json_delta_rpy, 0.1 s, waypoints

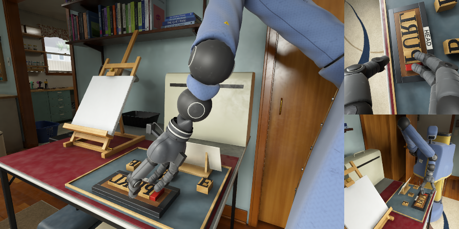R 452 291 72, 42 23 -87, 21 -96 -16, 57, tips 0 -41 176, 15 40 178, -15 36 175. Base. Camera 56 525 361, 76 -62 -20, -63 -77 0

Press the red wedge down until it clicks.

{"arm": {"position": {"x": -2.2, "y": 1.7, "z": -15.1}, "rotation": {"roll": 0.7, "pitch": 0.5, "yaw": 0.0}, "grip": 0.38, "thumb": {"thumb_x": 0.0, "thumb_y": -0.4, "thumb_z": -0.2}, "index": {"index_x": 0.0, "index_y": -0.2, "index_z": 0.1}, "middle": {"middle_x": 0.0, "middle_y": 4.1, "middle_z": 3.6}}, "base": {"forward": -0.1, "left": 0.3, "turn_left": 0.0}}
